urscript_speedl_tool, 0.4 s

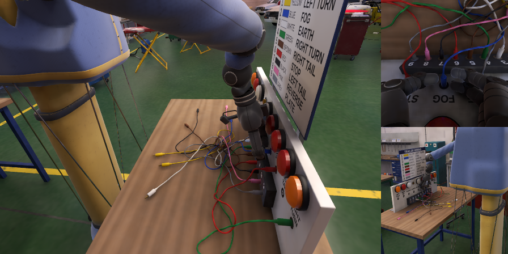R 199 410 498, 33 94 -8, 24 -1 97, 23, tips 0 -24 158, 15 22 160, -15 23 160. Base. Camera 538, -3 53 85, 100 6 0

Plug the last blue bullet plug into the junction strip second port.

speedl(in_tool([0.022, -0.002, -0.038, 0.00, 0.00, 0.00]), a=5)
rq_move(219)
set_thumb([0.000, 0.000, 0.000])
set_index([0.000, 0.000, 0.000])
set_middle([0.000, -0.009, 0.000])
set_base([0.000, 0.000, 0.000])
